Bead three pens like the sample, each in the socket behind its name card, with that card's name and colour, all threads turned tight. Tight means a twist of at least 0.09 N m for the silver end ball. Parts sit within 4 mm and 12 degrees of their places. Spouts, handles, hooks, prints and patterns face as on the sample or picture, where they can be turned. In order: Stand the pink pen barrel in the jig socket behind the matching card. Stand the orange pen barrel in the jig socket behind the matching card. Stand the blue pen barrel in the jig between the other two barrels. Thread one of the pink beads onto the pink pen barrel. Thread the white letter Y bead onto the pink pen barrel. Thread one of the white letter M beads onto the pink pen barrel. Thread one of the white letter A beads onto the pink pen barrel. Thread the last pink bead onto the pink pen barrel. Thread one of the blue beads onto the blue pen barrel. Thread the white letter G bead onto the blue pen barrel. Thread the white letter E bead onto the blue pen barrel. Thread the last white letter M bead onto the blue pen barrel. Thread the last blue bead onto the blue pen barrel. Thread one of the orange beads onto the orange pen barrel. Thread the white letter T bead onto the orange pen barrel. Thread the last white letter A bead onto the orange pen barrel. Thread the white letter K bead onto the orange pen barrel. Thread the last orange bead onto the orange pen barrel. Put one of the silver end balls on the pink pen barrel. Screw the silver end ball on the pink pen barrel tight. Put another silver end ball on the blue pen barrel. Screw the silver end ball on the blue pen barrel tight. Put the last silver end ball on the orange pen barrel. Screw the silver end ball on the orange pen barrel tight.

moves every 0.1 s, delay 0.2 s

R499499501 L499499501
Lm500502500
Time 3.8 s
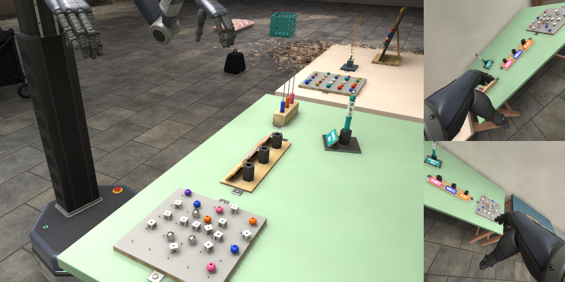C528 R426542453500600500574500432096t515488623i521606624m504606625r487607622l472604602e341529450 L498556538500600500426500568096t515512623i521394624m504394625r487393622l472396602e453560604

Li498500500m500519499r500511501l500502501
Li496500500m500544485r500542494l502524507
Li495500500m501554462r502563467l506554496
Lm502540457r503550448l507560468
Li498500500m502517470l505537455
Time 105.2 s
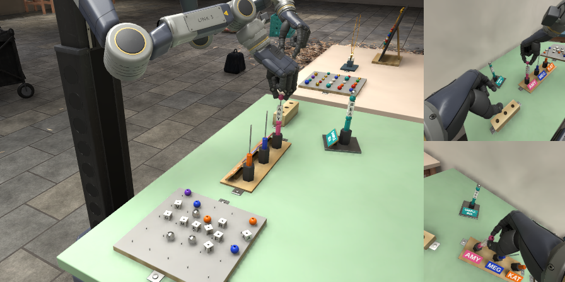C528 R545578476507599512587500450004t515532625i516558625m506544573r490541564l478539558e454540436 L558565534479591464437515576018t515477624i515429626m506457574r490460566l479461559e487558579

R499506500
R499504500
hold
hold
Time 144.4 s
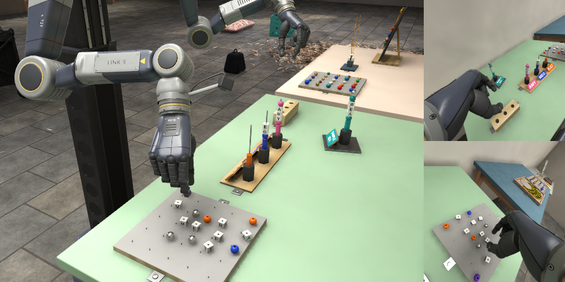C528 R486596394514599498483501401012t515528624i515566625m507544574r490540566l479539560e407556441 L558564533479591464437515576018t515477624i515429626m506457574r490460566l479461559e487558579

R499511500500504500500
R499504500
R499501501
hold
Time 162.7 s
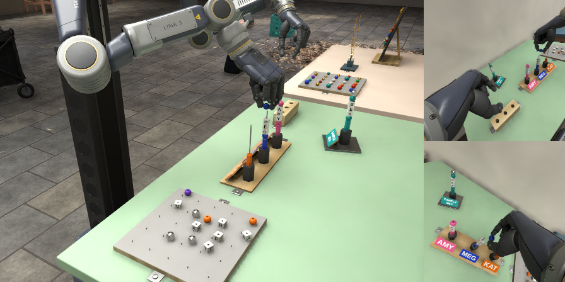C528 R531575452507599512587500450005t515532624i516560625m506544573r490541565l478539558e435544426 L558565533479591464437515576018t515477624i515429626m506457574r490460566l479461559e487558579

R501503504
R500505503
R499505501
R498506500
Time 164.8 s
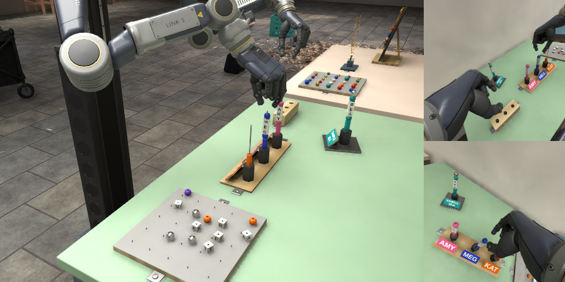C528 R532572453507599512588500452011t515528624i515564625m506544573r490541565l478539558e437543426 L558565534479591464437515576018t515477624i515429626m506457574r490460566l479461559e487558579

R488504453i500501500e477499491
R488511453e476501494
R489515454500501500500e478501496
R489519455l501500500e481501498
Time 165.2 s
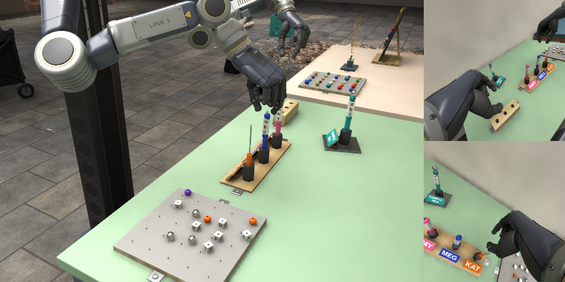C528 R528571434507599512587500452011t515528624i515565625m506544574r490541566l478539559e429541420 L558564533479591464437515576018t515477624i515429626m506457574r490460566l479461559e487558579

R489521456e483501498
R489524457e486500498
R490526459
R490528461
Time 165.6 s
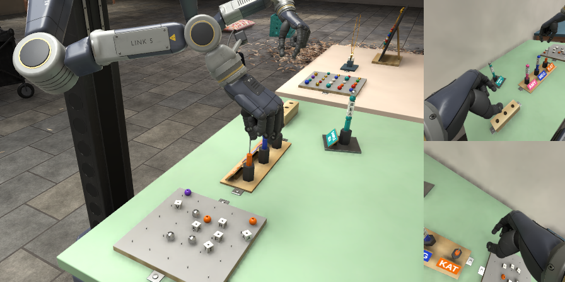C528 R523581412506599512587501451011t515528624i515565625m506544574r490541566l479539559e419541419 L558565533479591464436515576018t515477624i515429626m506457574r490460566l479461559e487558579

R491531464
R492534469
R493535476
R496530485e504501501
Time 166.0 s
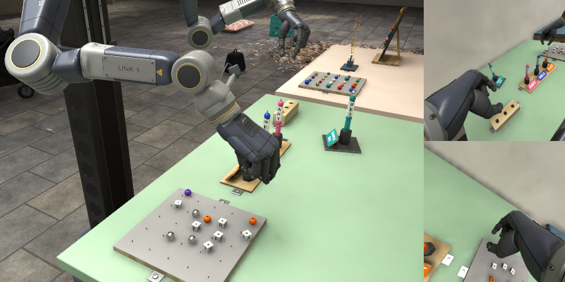C528 R520593397506599512587501451011t515528624i515565625m506544574r490541566l479539559e417542419 L558564533479591464437515576018t515477624i515429626m506457574r490460566l479461559e487558579

R498521494500501499500e504500501
R499512499
R499506501
hold
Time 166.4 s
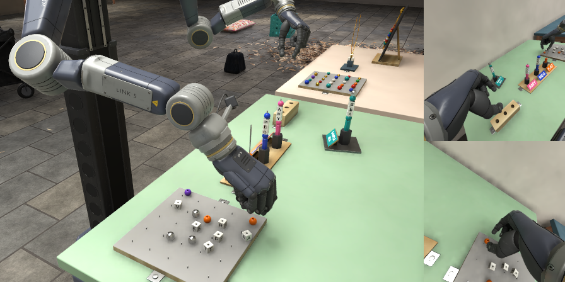C528 R519605392507599513587500450011t515528624i515565625m506544574r490541566l479539559e418542419 L558564533479591464437515576018t515477624i515429626m506457574r490460566l479461559e487558579

hold
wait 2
R499505500
R499510500499500500500
R499512501
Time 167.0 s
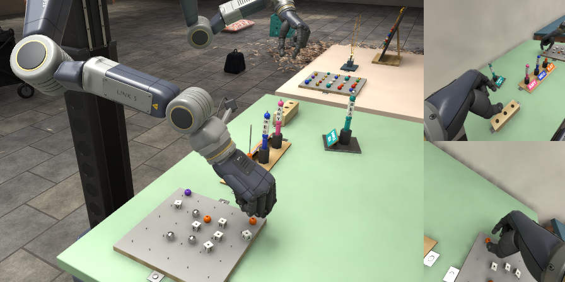C528 R519606392507599513587500450011t515528624i515565625m506544574r490541566l479539559e418543420 L558565533479591464437515576018t515477624i515429626m506457574r490460566l479461559e487558579

R499511501
R499508501
R500505500
hold
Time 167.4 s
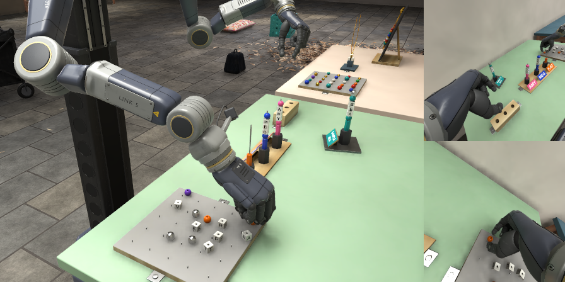C528 R519611392507599512587500450011t515528624i515565625m506544574r490541566l479539559e420544421 L558565533479591464437515576018t515477624i515429626m506457574r490460566l479461559e487558579

hold
hold
Rt500505500i500496500
hold
Rt500505500i500496500
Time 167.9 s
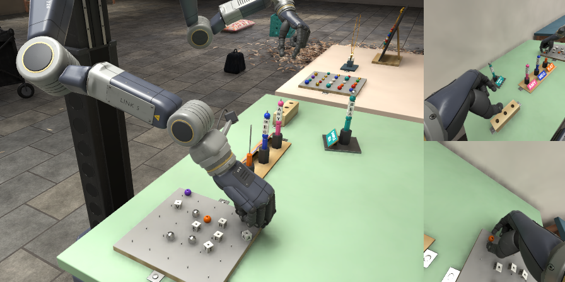C528 R519612391507599512587500450012t515528624i515565625m506544574r490541566l479539559e420544421 L558564533479591464437515576018t515477624i515429626m506457574r490460566l479461559e487558579

R499500501t500505500i500496500
Rt500505500i501496500
Rt500505500i500498500
Rt500502499
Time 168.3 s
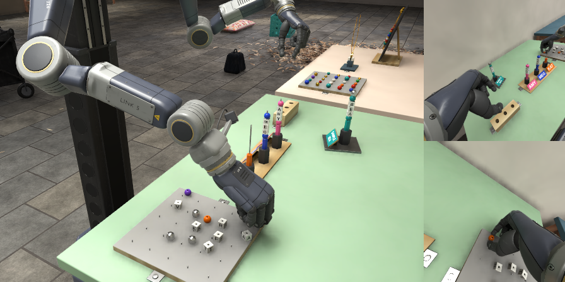C528 R519612391507599512587500450005t515532625i515561625m506544574r490541566l479539559e420544421 L558564533479591464437515576018t515477624i515429626m506457574r490460566l479461559e487558579

Rt500501499m500500499r500500499l500500499
hold
hold
hold
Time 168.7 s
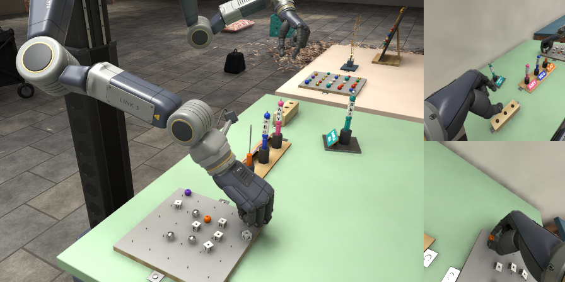C528 R519612392507599512587500450004t515533625i515560626m506544574r490541565l479539559e420544421 L558564533479591464437515576018t515477624i515429626m506457574r490460566l479461559e487558579

R499496500m500500499
R499492501
R499483502500500500500
R499475505
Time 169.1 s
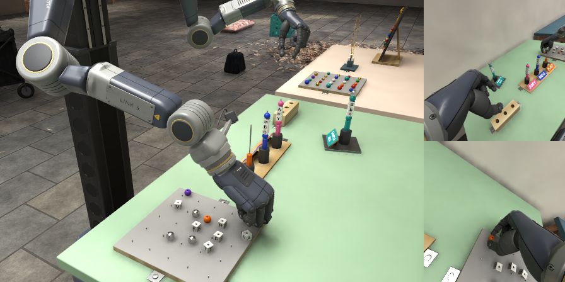C528 R519612392507599512587500450004t515533624i516560626m506544573r490541565l479539558e420544421 L558565533479591464437515576018t515477624i515429626m506457574r490460566l479461559e487558579

R500466513e492497495
R500460524e491498497
R500461534e493501501
R500465540e497503503
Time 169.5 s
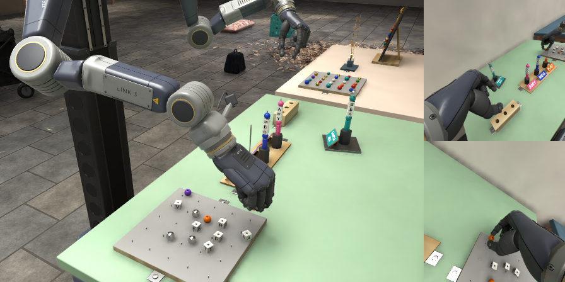C528 R519602394507599512587500450004t515533624i516560626m506544572r490541565l479539558e417543420 L558565533479591464437515576018t515477624i515429626m506457574r490460566l479461559e487558579

R500469543
R500471545
R500474546
R500477544
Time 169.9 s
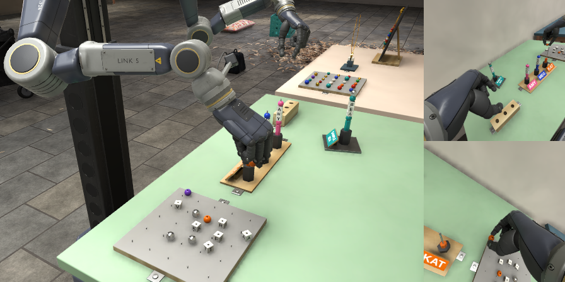C528 R519586410507599512587500450004t515533624i516560626m506544572r490541565l479539558e414544422 L558565533479591464436515576018t515477624i515429626m506457574r490460566l479461559e487558579

R500483535e509500501
R500488525e508498499
R500493515
R499497507
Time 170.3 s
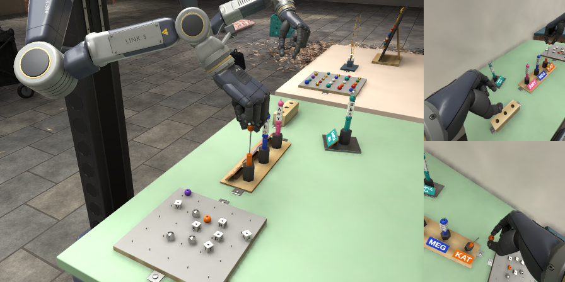C528 R519576428507599512587500450004t515533624i516560626m506544572r490541565l479539558e417546424 L558564534479591464437515576018t515477624i515429626m506457574r490460566l479461559e487558579

hold
R499499501
hold
hold
hold
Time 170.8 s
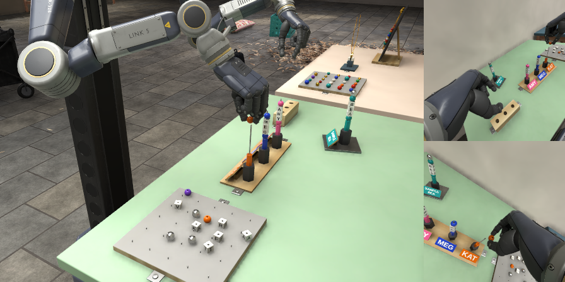C528 R520574432507599512587500450004t515533624i516560626m506544572r490541565l479539558e419546424 L558565533479591464437515576018t515477624i515429626m506457574r490460566l479461559e487558579

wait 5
R500501503
R501502506
R501503506
R500504504
R500504503
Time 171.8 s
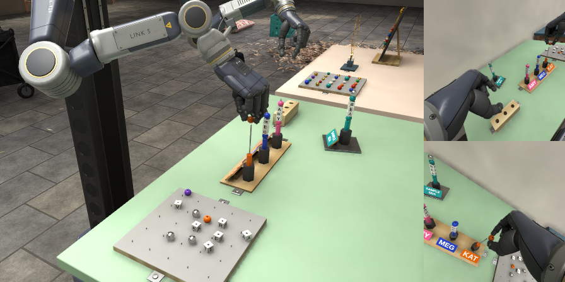C528 R520575434507599512587500450004t515533624i516560626m506544572r490541565l479539558e419546425 L558565533479591464437515576018t515477624i515429626m506457574r490460566l479461559e487558579

R499505501
R499506500
R499508500
R499512500
